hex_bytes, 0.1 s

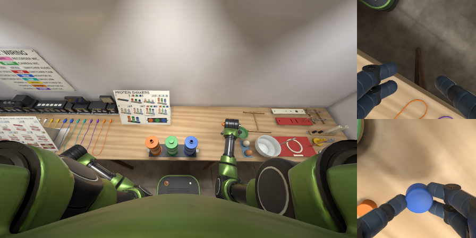R 364 854 383, 0 100 0, -66 1 -75, 21, tips 0 -18 143, 12 20 147, -12 19 146. L -520 754 89, 0 100 -1, -88 0 -48, 43, tips 0 31 145, 12 -30 147, -12 -30 146. Base. Camera 924, 0 86 50, 100 0 0

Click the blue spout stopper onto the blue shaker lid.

79F8C974B8088007E5F34800800800800800800800800800800800800800800800A84800800800800800800800800800800800800
